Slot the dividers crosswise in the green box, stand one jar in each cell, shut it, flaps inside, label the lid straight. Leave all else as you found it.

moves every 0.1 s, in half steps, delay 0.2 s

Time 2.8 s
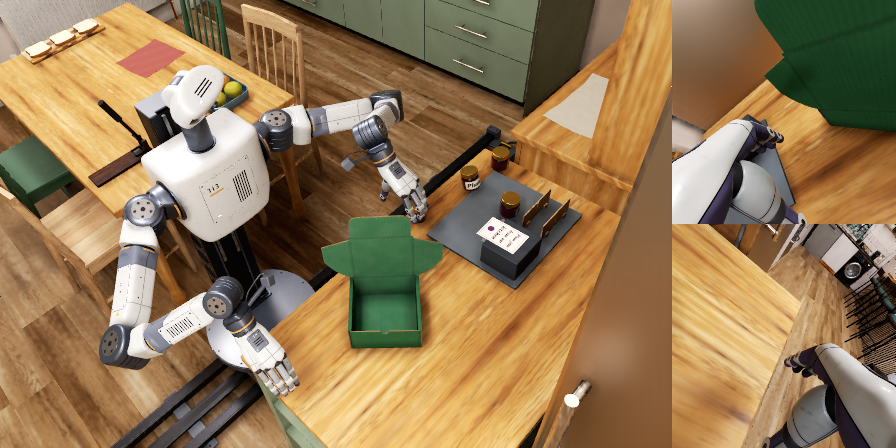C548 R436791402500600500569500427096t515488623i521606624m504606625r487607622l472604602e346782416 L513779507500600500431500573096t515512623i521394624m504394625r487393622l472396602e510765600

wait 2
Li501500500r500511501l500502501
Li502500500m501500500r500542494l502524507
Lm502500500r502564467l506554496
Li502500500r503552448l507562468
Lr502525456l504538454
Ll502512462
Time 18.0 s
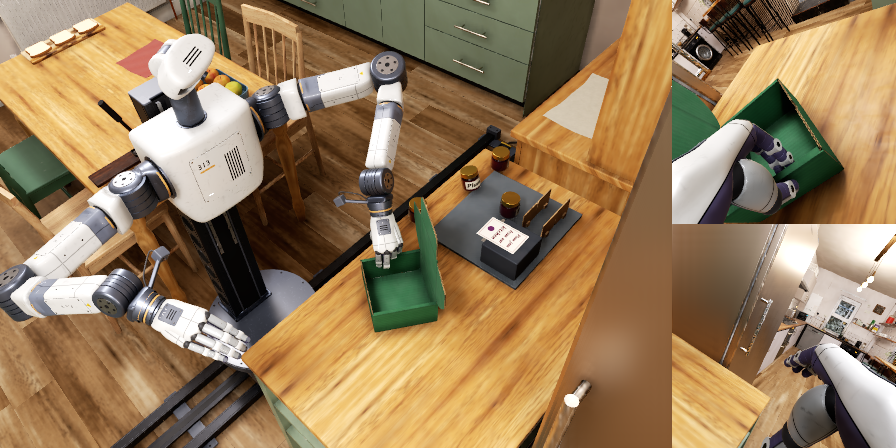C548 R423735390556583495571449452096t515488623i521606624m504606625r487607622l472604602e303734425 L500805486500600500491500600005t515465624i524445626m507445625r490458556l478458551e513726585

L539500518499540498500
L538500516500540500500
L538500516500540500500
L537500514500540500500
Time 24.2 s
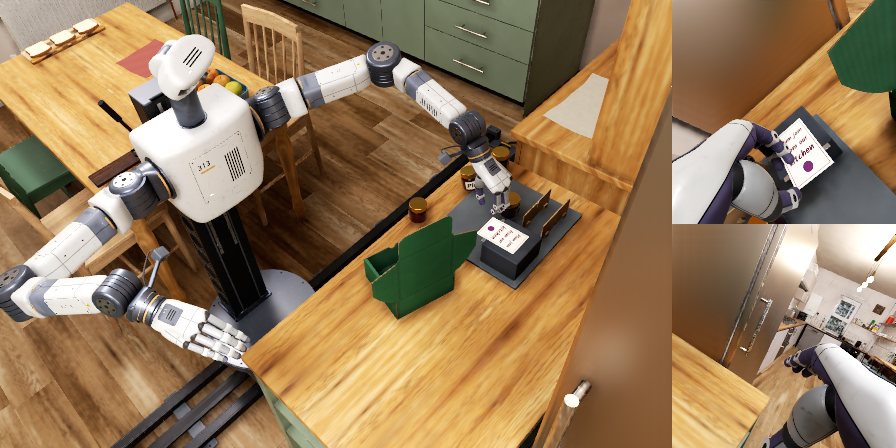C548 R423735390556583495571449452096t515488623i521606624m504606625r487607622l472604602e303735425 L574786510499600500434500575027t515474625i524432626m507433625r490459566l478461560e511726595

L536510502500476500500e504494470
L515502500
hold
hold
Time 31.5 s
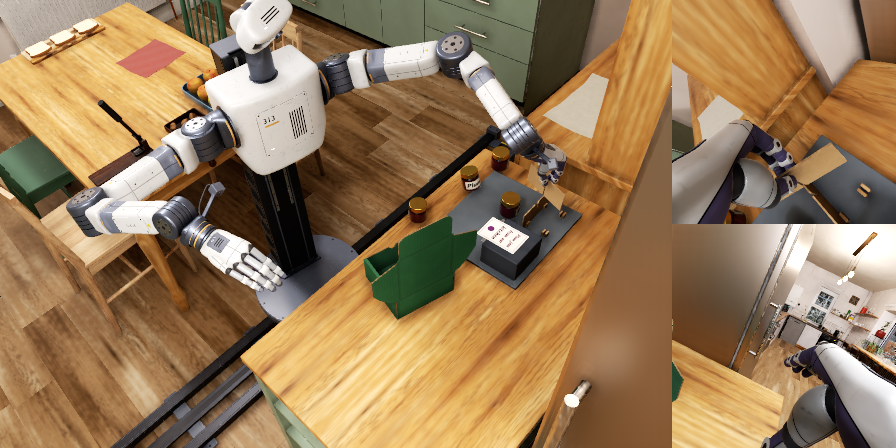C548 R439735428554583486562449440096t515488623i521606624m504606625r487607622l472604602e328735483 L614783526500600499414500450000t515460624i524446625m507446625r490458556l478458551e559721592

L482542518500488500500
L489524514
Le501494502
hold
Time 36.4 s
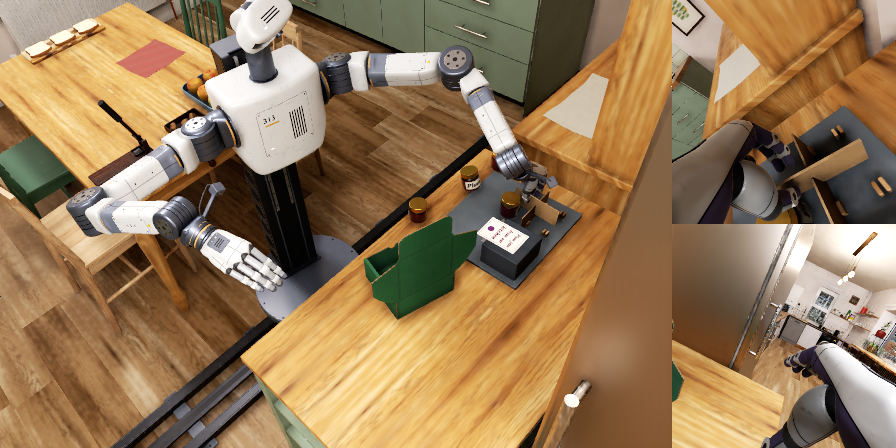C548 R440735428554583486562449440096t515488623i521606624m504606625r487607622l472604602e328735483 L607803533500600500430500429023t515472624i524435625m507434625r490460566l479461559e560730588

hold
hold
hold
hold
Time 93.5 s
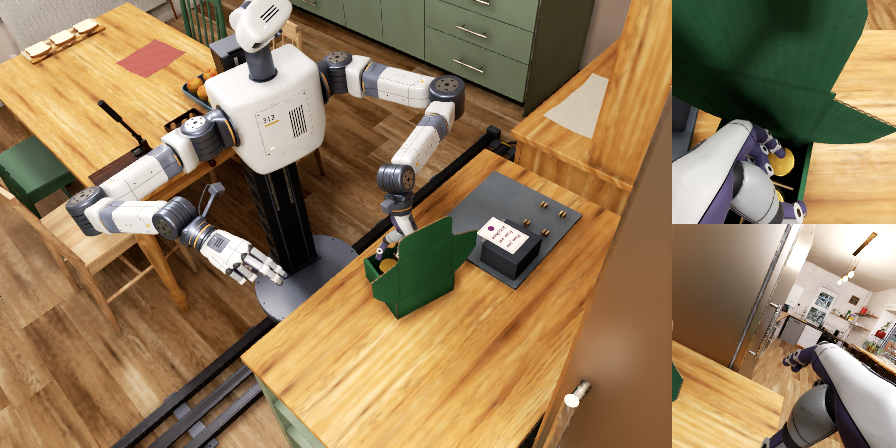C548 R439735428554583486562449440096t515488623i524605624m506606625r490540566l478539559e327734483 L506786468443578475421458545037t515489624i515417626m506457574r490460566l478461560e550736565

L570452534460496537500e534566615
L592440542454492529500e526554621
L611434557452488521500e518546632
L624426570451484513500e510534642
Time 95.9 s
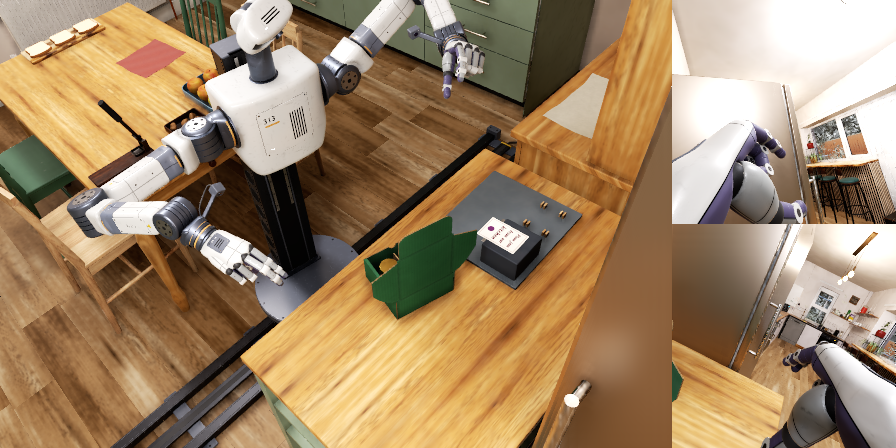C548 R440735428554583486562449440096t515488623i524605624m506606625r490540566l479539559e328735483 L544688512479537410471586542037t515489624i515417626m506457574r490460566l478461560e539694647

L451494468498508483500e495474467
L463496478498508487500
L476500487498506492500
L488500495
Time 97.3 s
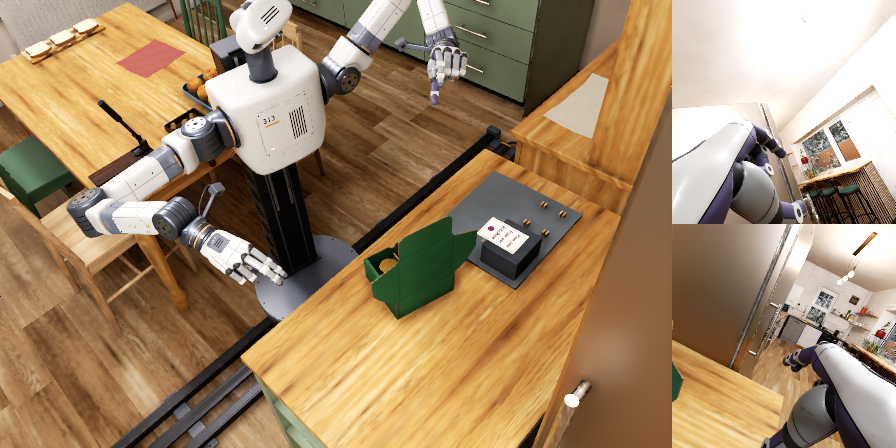C548 R439735428554583486562449440096t515488623i524605624m506606625r490540566l479539559e328735483 L538685505484536408489592538037t515489624i515417626m506457574r490460566l478461560e535682638

L572474542488480490500e471480510
L542486526493488495500e483490506
L516494510
hold
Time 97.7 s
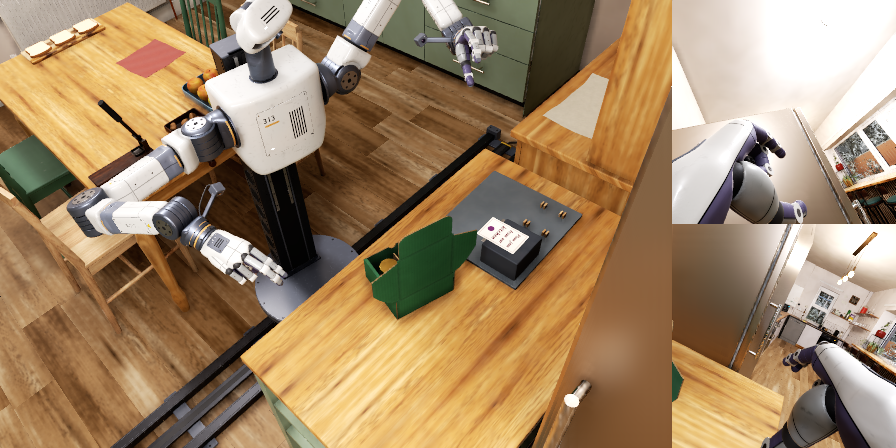C548 R439735428554583486562449440096t515488623i524605624m506606625r490540566l479539559e328735483 L559679514503526404491596526037t515489624i515417626m506457574r490460566l478461560e528677641

hold
hold
hold
hold
L504506500500498500500
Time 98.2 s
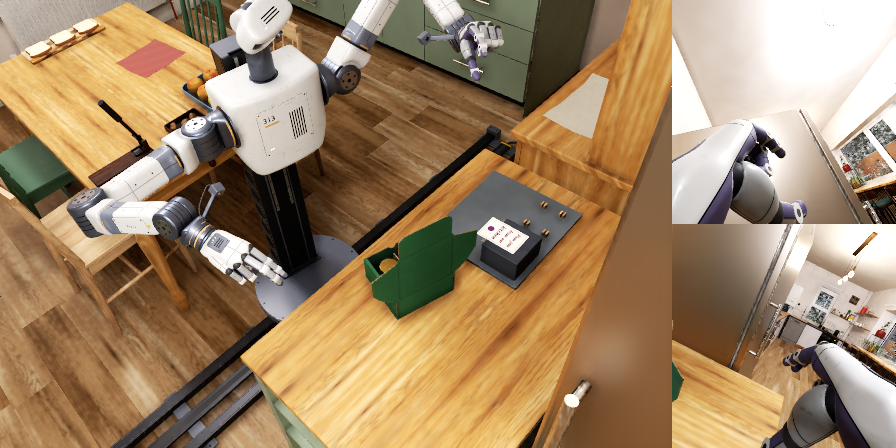C548 R439735428554583486562449440096t515488623i524605624m506606625r490540566l479539559e328735483 L560678515504525403490596525037t515489624i515417626m506457574r490460566l478461560e528677641

L534536506504492500500
L587596517511480499500
L633666535519468502500e556558506
L646714548526462503500e565574510
L620710552528466502500e555572511
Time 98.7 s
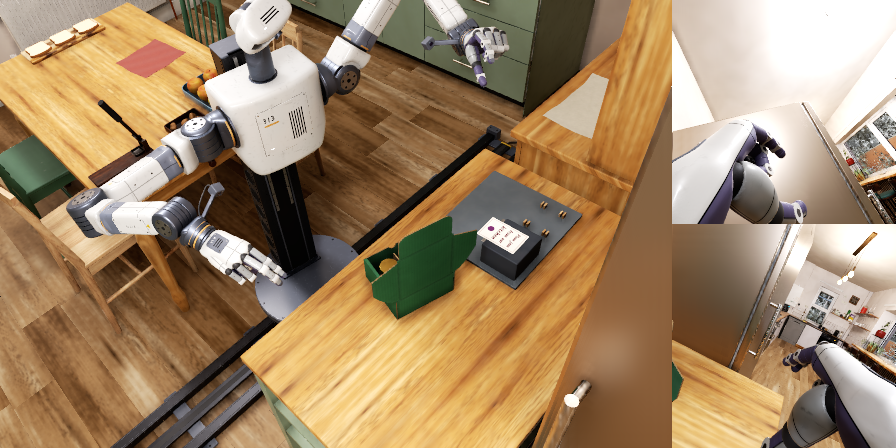C548 R439735428554583486562449440096t515488623i524605624m506606625r490540566l479539559e328735483 L567686516510528405489596527037t515489624i515417626m506457574r490460566l478461560e530679641

L571648541522478500500e535548507
L526568521513490498500
L503514505
hold
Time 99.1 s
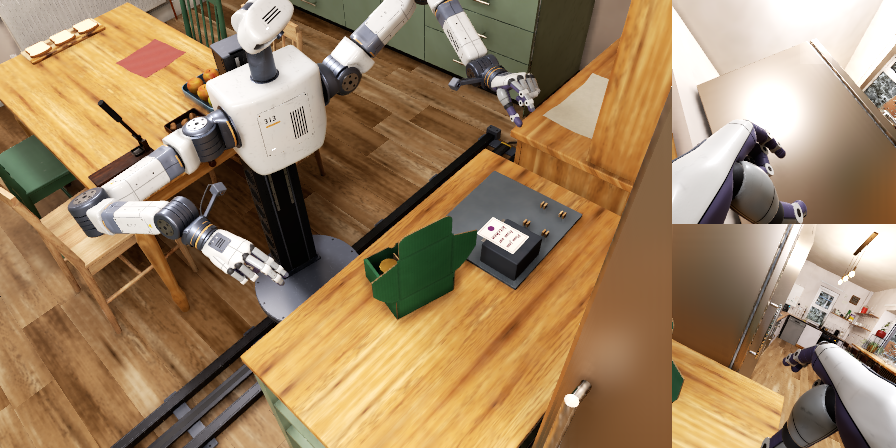C548 R440735428554583486562449440096t515488623i524605624m506606625r490540566l479539559e328735483 L592726526530544415480590540037t515489624i515417626m506457574r490460566l478461560e541693643

hold
hold
Le503514510
Le511544528
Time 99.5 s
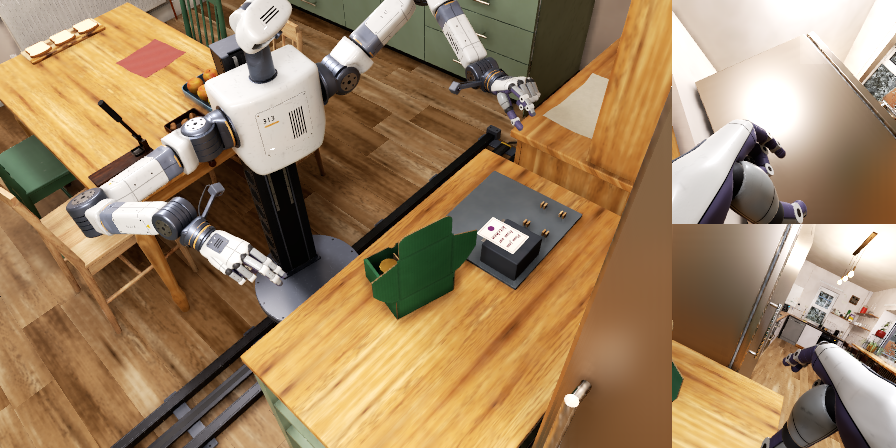C548 R439735428554583486562449440096t515488623i524605624m506606625r490540566l479539559e328735483 L592728526531545417481589541037t515489624i515417626m506457574r490460566l478461560e542693643

Le519572542
L501500502e521584543
Le519586538
Le516582528
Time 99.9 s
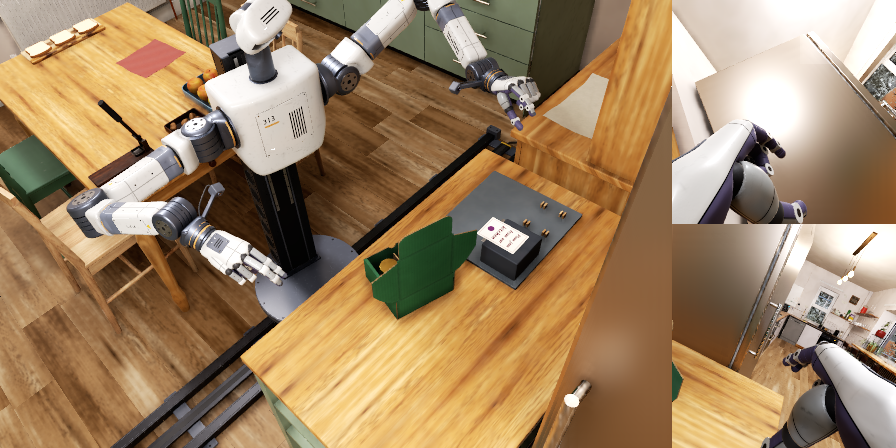C548 R439735428554583486562449440096t515488623i524605624m506606625r490540566l479539559e328735483 L592728526531545417481589541037t515489624i515417626m506457574r490460566l478461560e544701647

Le512574521
Le510566515
Le509560509
Le507552505
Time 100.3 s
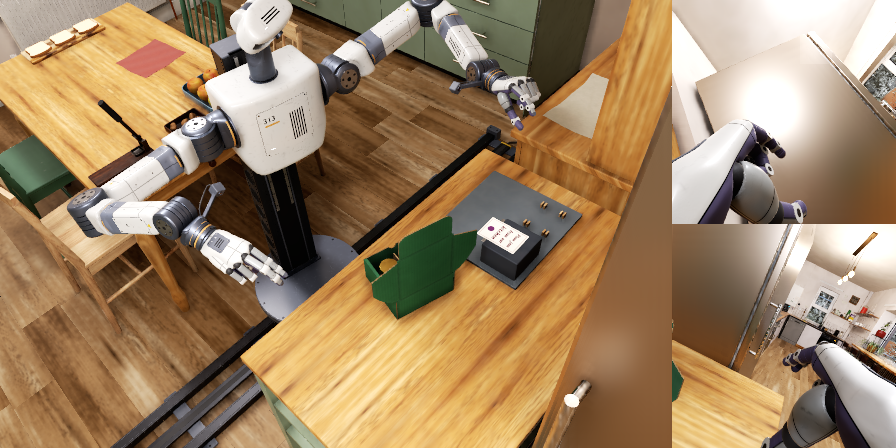C548 R439735428554583486562449440096t515488623i524605624m506606625r490540566l479539559e328735483 L592728527531545417481589541037t515489624i515417626m506457574r490460566l478461560e547717653

Rt500504501i500494501m500495500 Le505540502
R505504502496496502500t500512501i500492501m500488500 L497504495501504497500
R511506504492492502500t500511501i500493501 L493506490501508493500
R515506504490488503500t500506500i500495500m500495500 L492508488502510490500
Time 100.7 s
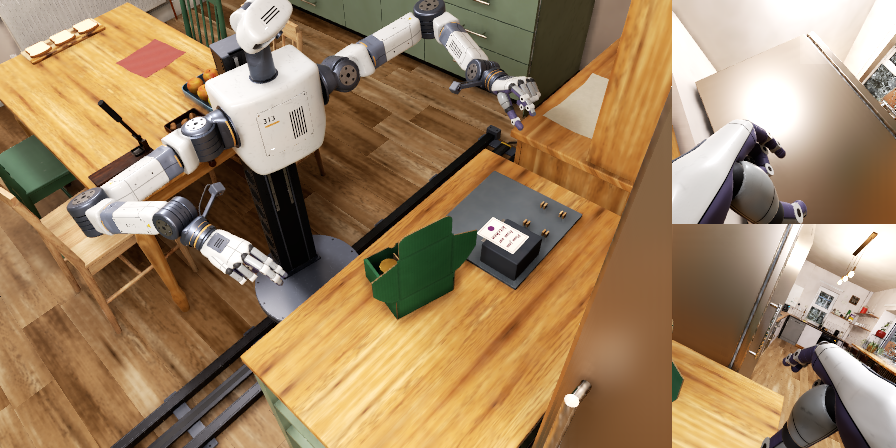C548 R439735428554583486562449440096t515489623i524604625m506605625r490540566l479539559e328735483 L592728527531545416481589541037t515489624i515417626m506457574r490460566l478461560e548728655

R518506505490488503500t500502500m500499500 L491508487504510489500
R516506505490488503500m500499500 L491508487504510489500
R514508506492488502500i500499500 L489508487504512489500
R513508505492488502500 L490510489502512490500
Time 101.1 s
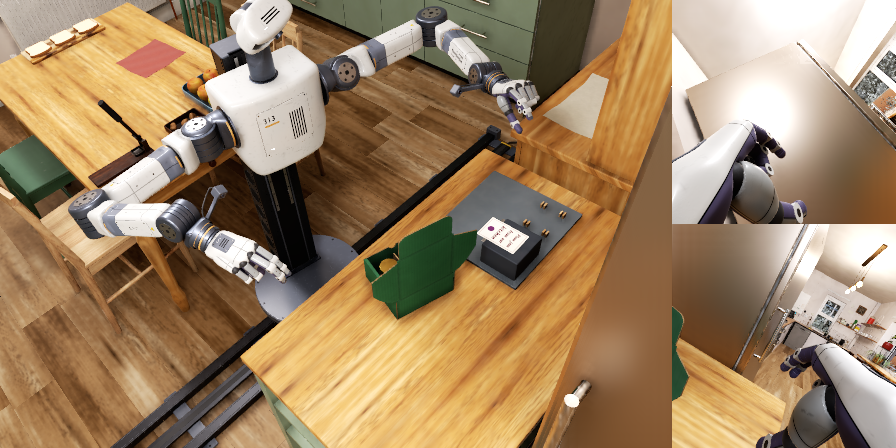C548 R442736429554583484567447448081t515499624i524595625m506596625r490540566l479539559e329736482 L591729524529545415489589543037t515489624i515417626m506457574r490460566l478461560e550735653

R515508504490488503500 L492510488502512490500
R516506505490488503500 L491510487505510491500
R516506505490488503500 L492508488504510489500
R519508506490486503500 L488508486503512487500
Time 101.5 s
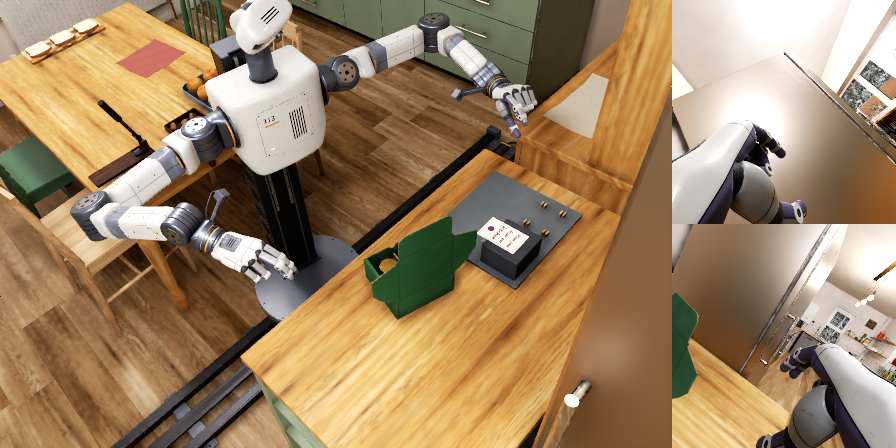C548 R445738430554583484572445457080t515500624i524594625m506594625r490540566l479539559e330736480 L588731522525544414499589545037t515489624i515417626m506457574r490460566l478461560e551739651

R527514509484480503500 L482516478505520482500
R537518511479472506500e523502484 L479520470508526476500e510514484
R542520513475468508500 L477526467509528473500e518520460
R542520513474468506500 L479524466509528473500
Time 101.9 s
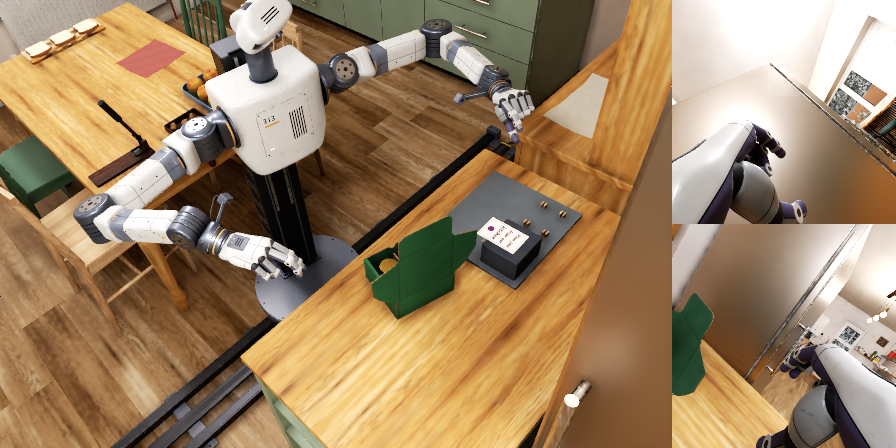C548 R449739431554582482577444470080t515500624i524594625m506594625r490540566l478539559e333737478 L586733519521544413511588547037t515489624i515417626m506457574r490460566l478461560e553742648

R540520514474468506500 L476526465509530473500
R539516512474470506500e536506478 L477520467508530471500
R542518513475468508500 L474522466508528471500
R542520513475468508500 L477522467506528472500
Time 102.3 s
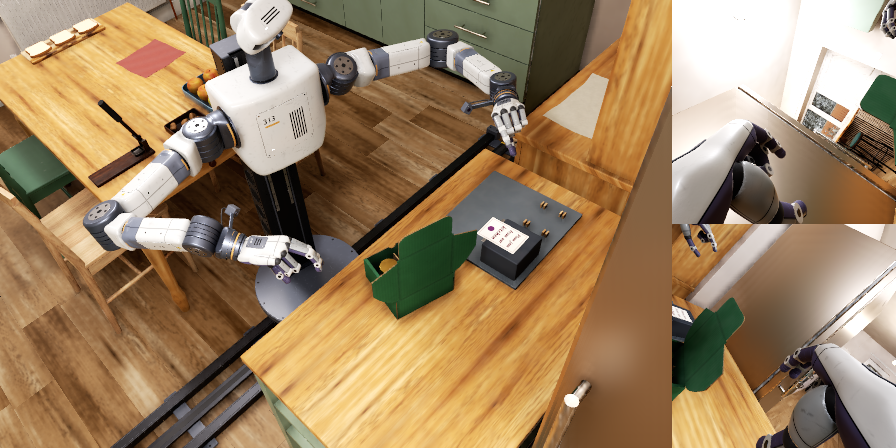C548 R457743434554582480583445498080t515500624i524594625m506594625r490540566l479539559e340739474 L581738512512547412536580548037t515489624i515417626m506457574r490460566l478461560e556746639

R542520513474468506500 L476520465506528472500
R540520514474468506500 L476522465507530474500
R540518514474468506500 L474520466509528473500
R539518512475470508500 L475522468509528473500
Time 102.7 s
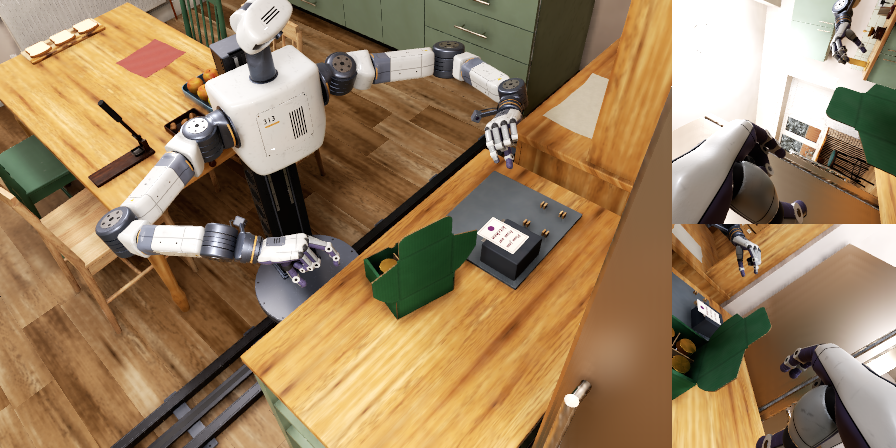C548 R466747436555581477583451526080t515500624i524594625m506594625r490540566l479539559e348742469 L576742505504549413560568541037t515489624i515417626m506457574r490460566l478461560e560749628

R540520514475470508500 L474520466506528472500
R540520514474468506500 L476522465506530472500
R542520513476468505500e549500487 L476522465506528472500
R541518511477468507500e552496488 L476520465508528471500
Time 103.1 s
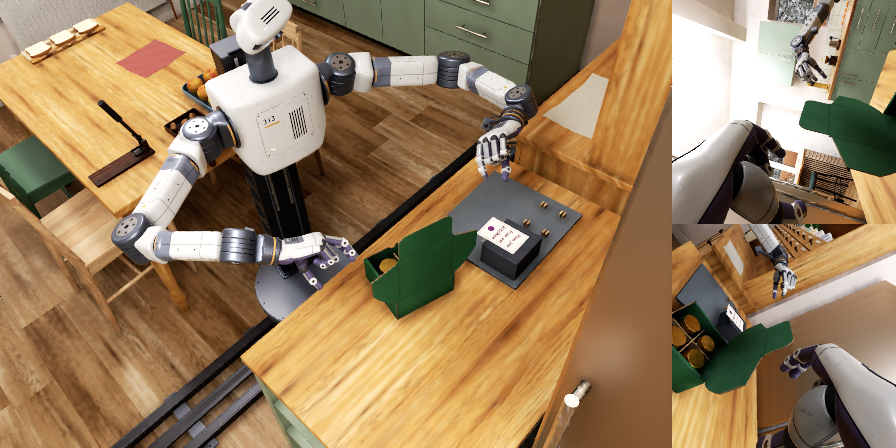C548 R474751439556579475577462552080t515500624i524594625m506594625r490540566l479539559e358744466 L570747498497554416579553531037t515489624i515417626m506457574r490460566l478461560e561750616

R539518512475468508500 L474520466509528473500
R540518514474468506500 L474520466509528473500
R540518514474470506500 L476522465509528473500
R540518514475470508500 L476520465506528472500
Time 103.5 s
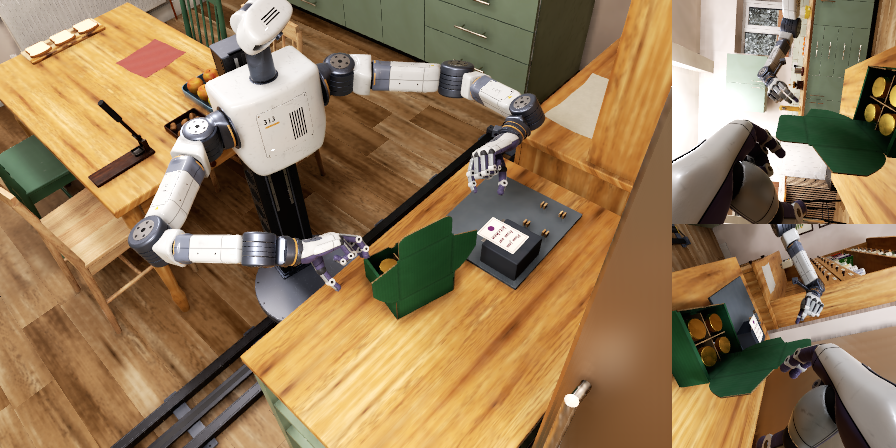C548 R482755441558577474564476573080t515500624i524594625m506594625r490540566l479539559e369744463 L565751491491559420593534515037t515489624i515417626m506457574r490460566l478461560e562749602

R540520514475470508500 L474520466506528472500
R542520513474468506500 L473520464508530471500
R541518511474468506500 L473520464509528473500
R536516509479472506500 L473520464509528473500
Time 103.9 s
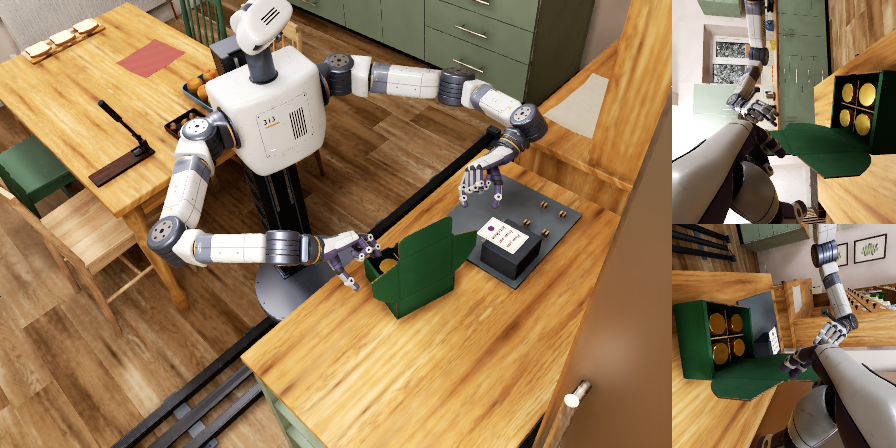C548 R491758444560575474547494588080t515500624i524594625m506594625r490540566l479539559e381744462 L560756484488565425599515497037t515489624i515417626m506457574r490460566l478461560e560745588

R521510507487484504500 L474520466506528472500
L477518471506524477500
L484510481504514485500
hold
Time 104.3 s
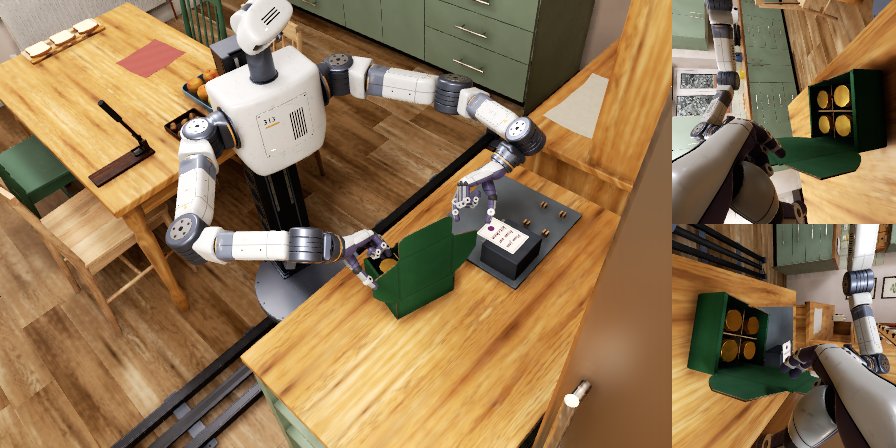C548 R498762446562574474529509595080t515500624i524594625m506594625r490540566l479539559e391743462 L555760477486572432597497477037t515489624i515417626m506457574r490460566l478461560e555740574

hold
hold
hold
hold
